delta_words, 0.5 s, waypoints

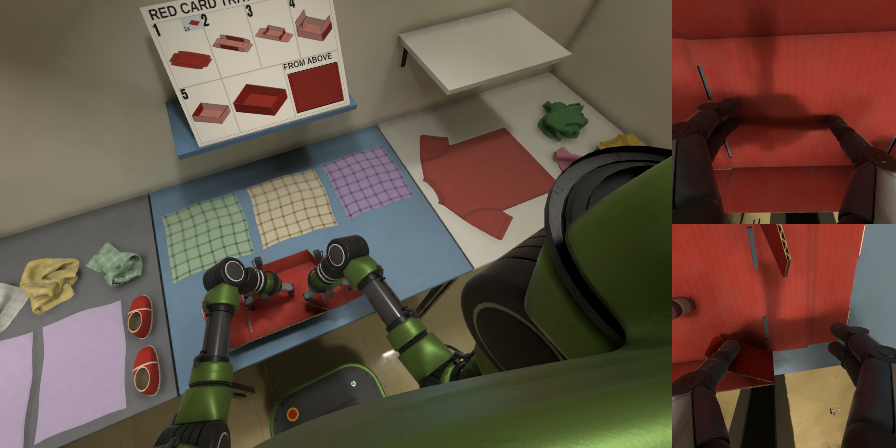R -17 890 295, 10 99 4, 92 -11 38, 100, tips 0 -60 145, 12 58 146, -12 57 146. L -189 921 285, -1 100 0, 97 1 25, 100, tips 0 59 145, 12 -59 146, -12 -59 146. Base. Camera 940, 0 86 51, 100 0 0

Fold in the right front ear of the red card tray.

R right 23 up 5 away 25 tipaway 0 open 1t500500500i500500500m500500500 L left 1 down 12 near 1 tipaway 0 close 2t500500500i500501501m500501501 B500500500
